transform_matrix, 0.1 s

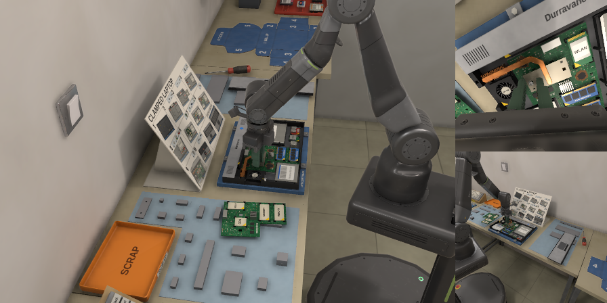R 460 110 845, 0 0 -100, -3 -100 0, 17. Base. Camera -28 1139 1744, 40 -69 -60, -87 -48 -2
matrix: 1.000 -0.026 -0.004 0.460 -0.026 -1.000 -0.002 0.110 -0.004 0.002 -1.000 0.845; gripper: 0.017
base: 0.000 0.000 0.000

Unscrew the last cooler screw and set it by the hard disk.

matrix: 0.875 -0.485 -0.005 0.460 -0.485 -0.875 0.000 0.110 -0.004 0.003 -1.000 0.847
